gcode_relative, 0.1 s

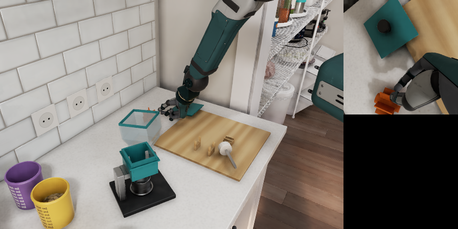R 693 254 54, 68 61 -41, -8 -49 -87, 0, tips 16 37 123, 16 55 125, 6 44 73. Base. Camera -183 580 613, 79 -33 -52, -38 -92 0

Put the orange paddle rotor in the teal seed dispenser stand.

G91 G1 X5.6 Y5.3 Z-3.6 A0.0 B0.0 C0.0 S3.0
